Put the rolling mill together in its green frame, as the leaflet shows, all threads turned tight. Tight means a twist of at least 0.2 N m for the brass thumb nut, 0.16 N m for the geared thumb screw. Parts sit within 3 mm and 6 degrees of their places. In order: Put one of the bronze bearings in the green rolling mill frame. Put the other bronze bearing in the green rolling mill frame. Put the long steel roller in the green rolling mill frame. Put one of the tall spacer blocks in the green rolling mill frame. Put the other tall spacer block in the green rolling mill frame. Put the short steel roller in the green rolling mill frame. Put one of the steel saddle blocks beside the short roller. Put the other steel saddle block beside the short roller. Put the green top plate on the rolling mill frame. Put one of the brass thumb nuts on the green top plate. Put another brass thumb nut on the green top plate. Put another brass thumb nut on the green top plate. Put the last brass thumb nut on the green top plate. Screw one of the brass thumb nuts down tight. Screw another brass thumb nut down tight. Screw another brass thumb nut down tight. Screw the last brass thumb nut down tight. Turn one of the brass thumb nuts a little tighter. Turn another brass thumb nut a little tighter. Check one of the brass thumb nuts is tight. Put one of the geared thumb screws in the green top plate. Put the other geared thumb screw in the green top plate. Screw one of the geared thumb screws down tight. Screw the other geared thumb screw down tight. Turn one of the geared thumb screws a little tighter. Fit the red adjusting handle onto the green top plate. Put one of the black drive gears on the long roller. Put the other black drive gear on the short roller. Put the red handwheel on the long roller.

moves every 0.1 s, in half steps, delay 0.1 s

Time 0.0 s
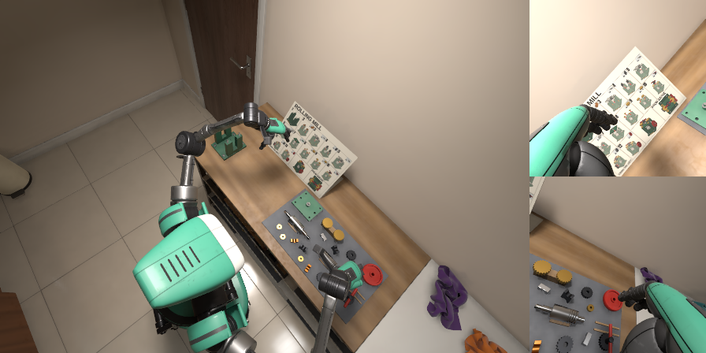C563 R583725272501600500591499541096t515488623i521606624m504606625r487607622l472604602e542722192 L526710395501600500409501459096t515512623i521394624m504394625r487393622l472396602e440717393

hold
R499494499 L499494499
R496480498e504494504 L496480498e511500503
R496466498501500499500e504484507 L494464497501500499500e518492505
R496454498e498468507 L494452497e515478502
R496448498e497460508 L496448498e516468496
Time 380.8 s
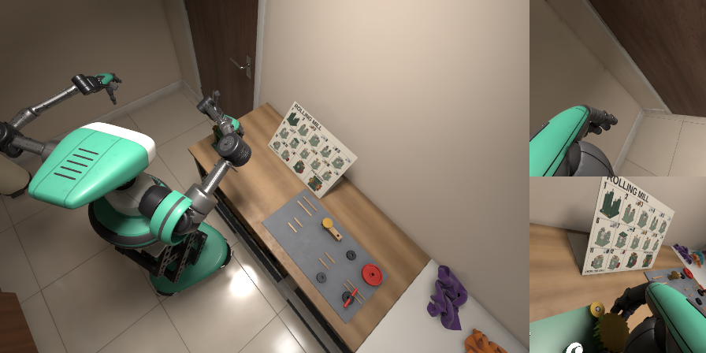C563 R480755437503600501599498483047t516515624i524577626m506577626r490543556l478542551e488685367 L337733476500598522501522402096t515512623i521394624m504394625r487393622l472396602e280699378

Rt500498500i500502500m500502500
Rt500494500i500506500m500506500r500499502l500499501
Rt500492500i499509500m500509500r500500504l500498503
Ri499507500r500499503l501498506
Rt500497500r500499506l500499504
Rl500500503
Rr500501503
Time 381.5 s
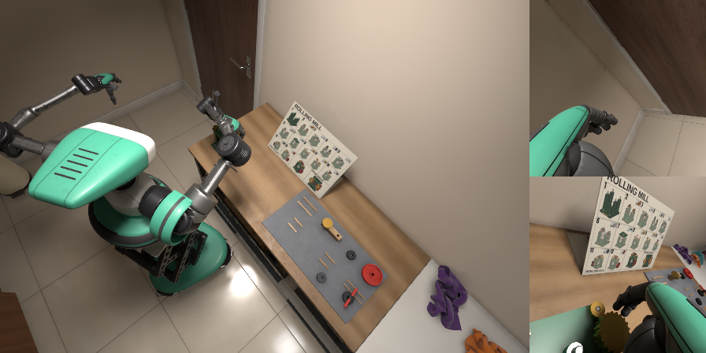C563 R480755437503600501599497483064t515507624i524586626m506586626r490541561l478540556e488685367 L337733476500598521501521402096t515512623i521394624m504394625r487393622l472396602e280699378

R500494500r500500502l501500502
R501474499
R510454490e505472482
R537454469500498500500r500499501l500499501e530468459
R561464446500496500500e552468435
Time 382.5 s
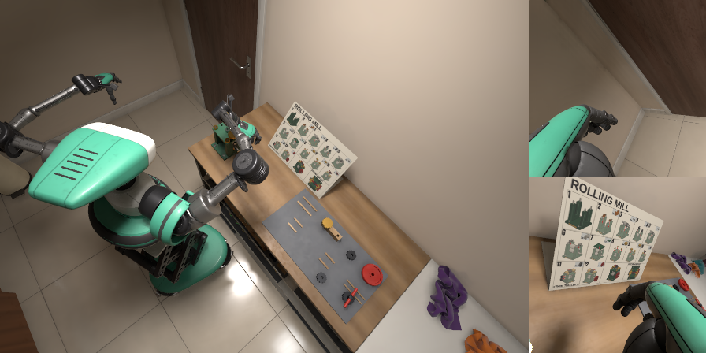C563 R501742419502600501599498489064t515507624i524586626m506586626r490540566l478539559e504677344 L337733475500598521500521402096t515512623i521394624m504394625r487393622l472396602e280699378

R589484423500494500500e541512397
R589490423499492499500e536524395
R589494423499492499500e531536398
R589496423499494501500e528556401
R589498423500494500500e522570400
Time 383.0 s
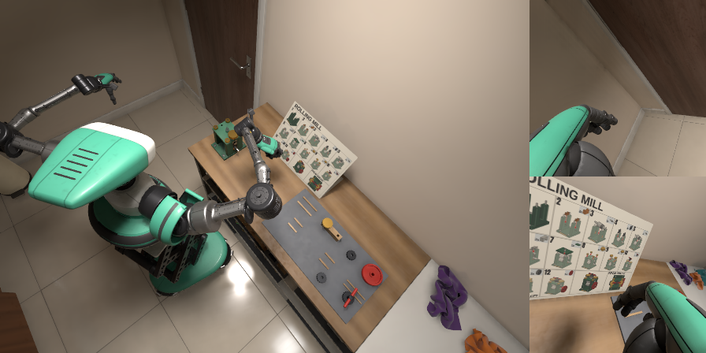C563 R524739398501600501600499496065t515507624i524586626m506586626r490540566l479539559e515682316 L337733476500598521501521402096t515512623i521394624m504394625r487393622l472396602e280699378

R591500421499492499500e512572407
R591500421499492499500
R589500423500494500500
R589502423500494500500
R588512424499492499500
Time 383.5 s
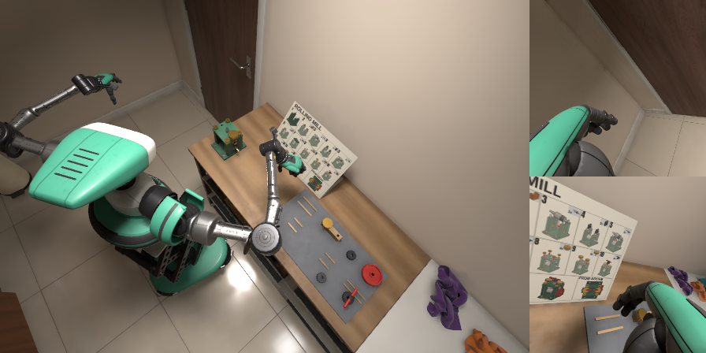C563 R546739379501600501600499503065t515507624i524586626m506586626r490540566l479539559e517700291 L337733475500598521501521402096t515512623i521394624m504394625r487393622l472396602e280700378

R586524425500492497500
R583540428499494499500
R580552431500494500500
R576562435501494499500
R573568438501494499500
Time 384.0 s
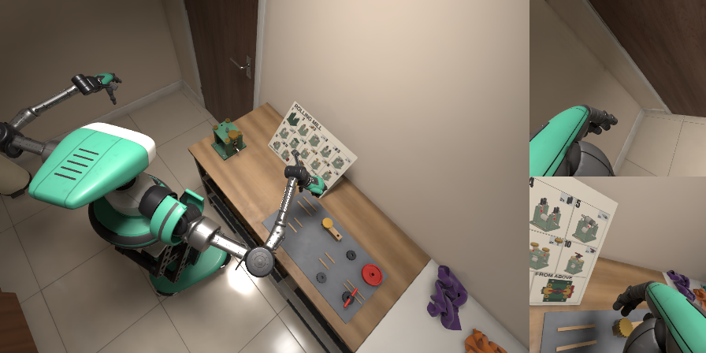C563 R571747358500600500600500510065t515507624i524586626m506586626r490540566l479539559e513713278 L337733475500598521501522402096t515512623i521394624m504394625r487393622l472396602e280700378

R573568438499494499500
R572566439499494499500
R567564443501494499500
R560558450501496499500
R548546461501498499500
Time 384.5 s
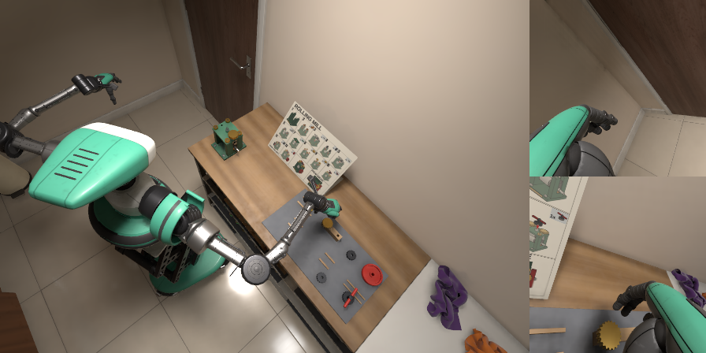C563 R590765341500600500599500516064t515507624i524586626m506586626r490540566l479539559e510717273 L337733476500598522501522402096t515512623i521394624m504394625r487393622l472396602e280700378

R535530473501498499500
R517516486
hold
hold
hold
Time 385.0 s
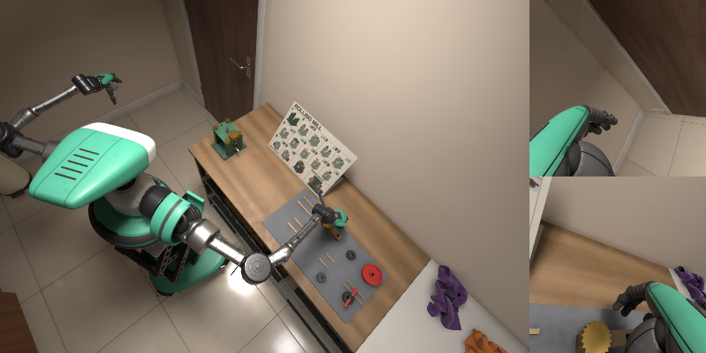C563 R598772334501600500598499517064t515507624i524586626m506586626r490540566l479539559e510717273 L337733476500598522501522402096t515512623i521394624m504394625r487393622l472396602e280700378

hold
hold
R500500503
hold
R500500503
hold
